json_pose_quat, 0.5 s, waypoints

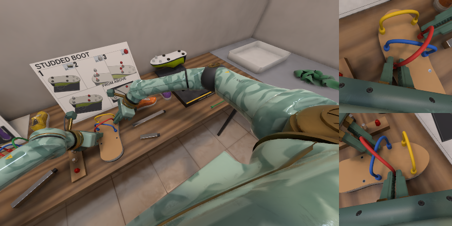R 558 -1 854, 15 68 -72, 98 -21 1, 5. L 532 92 843, 44 -37 -82, -65 -76 -1, 12. Base. Camera 142 -41 1329, 52 -33 -79, -54 -84 0
{"right": {"position": [0.558, -0.001, 0.854], "rotation": [0.233, -0.718, -0.585, -0.297], "gripper": 0.005}, "left": {"position": [0.532, 0.092, 0.843], "rotation": [0.101, 0.894, -0.331, 0.284], "gripper": 0.012}, "base": [0.000, 0.000, 0.000]}

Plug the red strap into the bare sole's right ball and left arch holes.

{"right": {"position": [0.559, -0.001, 0.851], "rotation": [0.234, -0.718, -0.588, -0.291], "gripper": 0.000}, "left": {"position": [0.531, 0.092, 0.841], "rotation": [0.101, 0.896, -0.330, 0.278], "gripper": 0.000}, "base": [0.000, -0.001, 0.000]}
